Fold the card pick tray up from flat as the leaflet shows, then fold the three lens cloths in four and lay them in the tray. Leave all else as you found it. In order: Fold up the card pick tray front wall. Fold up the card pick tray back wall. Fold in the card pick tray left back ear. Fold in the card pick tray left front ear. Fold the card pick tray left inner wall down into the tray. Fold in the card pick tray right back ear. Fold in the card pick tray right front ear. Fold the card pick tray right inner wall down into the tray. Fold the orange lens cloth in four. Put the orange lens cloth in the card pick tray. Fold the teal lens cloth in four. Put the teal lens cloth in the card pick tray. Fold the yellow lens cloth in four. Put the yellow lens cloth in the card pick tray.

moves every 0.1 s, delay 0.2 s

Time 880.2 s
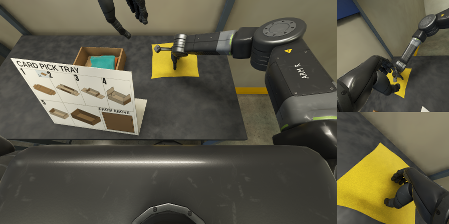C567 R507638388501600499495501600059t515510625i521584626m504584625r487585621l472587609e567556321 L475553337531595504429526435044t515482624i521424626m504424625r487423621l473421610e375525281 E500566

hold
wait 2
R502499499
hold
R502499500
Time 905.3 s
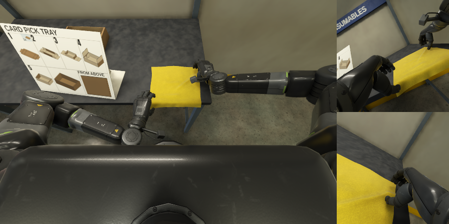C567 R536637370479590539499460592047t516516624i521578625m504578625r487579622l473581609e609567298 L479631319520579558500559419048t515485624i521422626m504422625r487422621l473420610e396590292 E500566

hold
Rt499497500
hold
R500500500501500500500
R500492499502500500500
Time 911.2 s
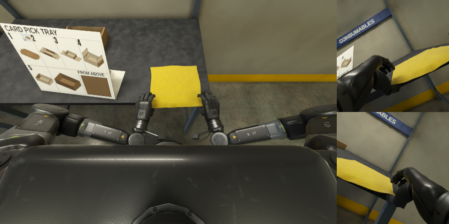C567 R538639325479565573500425567037t516524623i521574625m504578625r487575622l473576609e615586279 L478639324521566573500574433047t515483624i521422625m504421625r487423621l472421609e396598285 E500566

Lt500502500i500499500m500501500r500498500l500498500
R500499500500499500500 Lm500501500
Li500499500
hold
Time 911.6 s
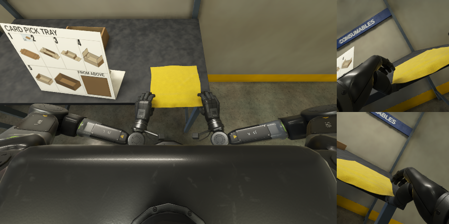C567 R538638325479565573500425567044t515518625i521577626m504577625r487577622l473578609e615586279 L478638324520566573500574433042t515480624i521424625m504423625r487426621l472424609e396598285 E500566

hold
R500499501t500503500i500499500r500497500l500497500 Lt500499500i500501500r500503500l500503500
R500499501500501500500t500507499i500496500m500498500r500494500l500494500 L499500501t500495500i500503500m500501500r500505500l500505500
R500500500t500503500i500497500r500498500l500499500 L499501500t500498500i500502500m500502500r500502500l500502500
R499501499t500505500i500494500m500495500r500495500l500496500 L499501499t500495500i500505500m500505500r500505500l500505500
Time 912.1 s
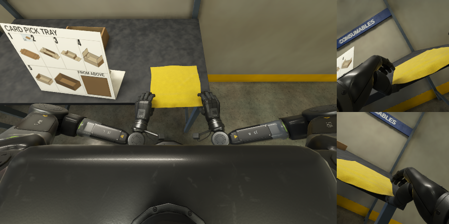C567 R538638325479565573499425567043t515519625i521576626m504577625r487575622l473577609e616585279 L478638324520566573500574433043t515482624i521424625m504423625r487425621l472423609e396598285 E500566

R499501498i500495500m500495500l500497500 L500501498t500496500i500505500m500505500
R499501498t500505500i500494500m500495500r500495500 L500501498i500505500m500505500r500505500l500505500
R500502498t500504500i500495500m500495500r500496500l500496500 L500502498t500496500i500505500m500505500r500504500l500504500
R500502498t500505500i500494500m500495500r500495500l499496500 L500502498t500496500i500505500m500505500r500505500l500505500
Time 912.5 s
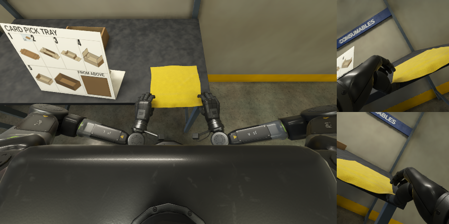C567 R538639325479565573500425567031t515524625i521570626m504571625r487569622l473572609e615586279 L478639323520566573500574433033t515477624i521429625m504428625r487430621l472429609e396598285 E500566

R500502498t500505500i500495500m500495500r500495500l499496500 L500502498t500496500i500505500m500505500r500505500l500505500
R500501498t500505500i500495500m500495500r500495500l500495500 L499502498t500496500i500505500m500505500r500505500l500505500
R500501498t500504500m500495500l500495500 L499501498t500496500i500505500m500505500r500504500
Rt500504499i500497499m500499499r500494500l500492500 L499501499t500496500i500505500m500505500r500505500l501505500
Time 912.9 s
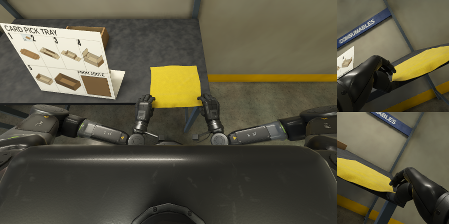C567 R538640324479565573500425567019t516530625i521563626m504565625r487564622l472568609e615586278 L478640323521566573500574433022t515472624i521435625m504434625r487436621l472434609e396599284 E500566

R499502498t500509497i500494498m500498499r500494500l500493500 L500502498t500496500i500506500m500505500r500505500l501506500
R499503497t499504500i500495500m500495500r500496500l500496500 L500503497t500495500i500506500m500505500r500505500e502501502
Rm500496501r500494500l500494500 Lt500495500i500506500m500505500r500505500l500505500
Rt500500502i500497501m500496501r500495500l500494500 L499500500501500500500t500495500i500506500m500505500r500505500l500505500
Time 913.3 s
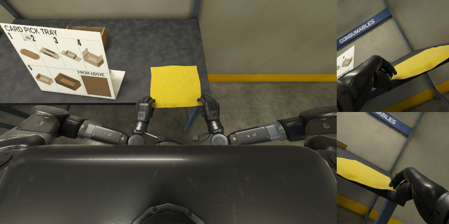C567 R538640323479565573500425567007t516537623i521557624m504562625r487557622l472559610e615587278 L478640322521566573500574433011t515468624i521442626m504441625r487442622l473441609e396599284 E500566

Rt500503500i500495500m500495500r500494500l500494500 Lt499495500i500506500m500505500r500505500l500505500
Rt500505500i500494500m500494500r500494500l500494500 Lt499495500i500507499m500505500r500505500l500506500
Rt500506500i500494499m500494500 L500500500t500495500i500506498m500505500r500505500l500505500
Rt500506500i500494499m500494500 Lt500493500m500506500r500504500
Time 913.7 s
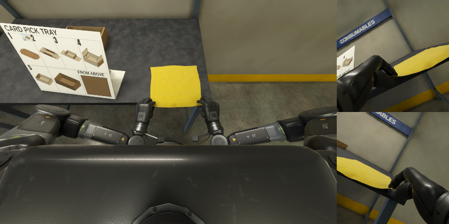C567 R538641322479565573500425567001t515539625i521553626m504556626r487551622l472553610e615587278 L478641321521565573500575434000t515462625i521448626m504447626r487448622l473447609e397599284 E500566

Rt500508499m500494499 Lt501492499
Rt501507497m500497498 Lt501491497i499505498m500502498
Rt501515495i499492497m500496497 Lt502483494i499509497m501504497
Rt502521492i499489496m500494497 Lt503477491i498512495m501506496
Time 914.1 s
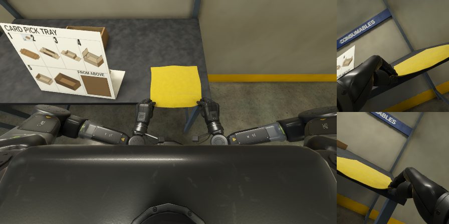C567 R538641322479565573500425567000t515539626i521551626m504551627r487547622l472549610e615587278 L478641321521565573500575434000t514462626i521449626m504450627r487453622l472451609e397599284 E500566

Rt502523491i499488495m500494497
Rt502517494i499492497m500496498 Li499512495
Rt501516495
Rt501517495
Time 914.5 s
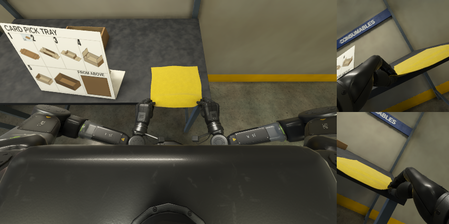C567 R538641322479565573500425567000t515540625i523550626m504550626r487547622l472549610e615587278 L478641321521565573500575434000t513460625i520449626m504450626r487453622l472451609e397599284 E500566

Rt502518494i498490496m501495498
Rt502519493
Rt502519492i498488495
Rt503520492i499487495m500494497
R500500501499500500500
R500497502 L500496501499500500500
R500492504498499500500t502521492 L500491502497500500500
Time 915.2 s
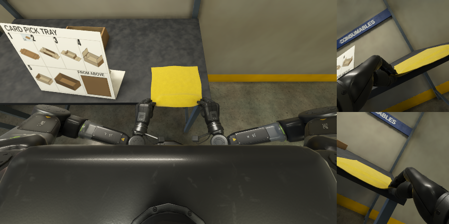C567 R538641322479565573500425567000t514541625i521552626m504551626r487547622l472549610e615587278 L478641321521565573500575434000t514460625i523451625m504450626r487453622l472451609e397599284 E500566

R500485508495499500500e507484504 L499485507494500500500
R500479512492500500500 L499479511492500500500
R499475516489500500500 L499475517489500499500
R499474520488500500500 L499474520488500500500t503480492e490476513
